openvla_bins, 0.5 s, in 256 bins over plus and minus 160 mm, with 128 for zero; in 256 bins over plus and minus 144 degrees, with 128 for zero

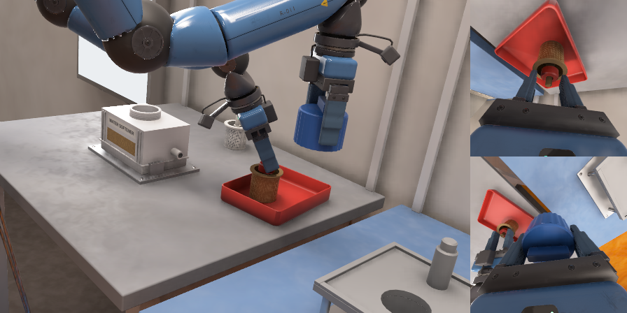R 140 -47 854, -11 93 35, 14 37 -92, 83. L 68 7 1056, 35 85 39, -12 -37 92, 46. Base. Camera 461, 12 -93 -35

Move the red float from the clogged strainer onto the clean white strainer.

128 128 128 128 128 128 190 127 130 129 128 128 128 16 128 128 128
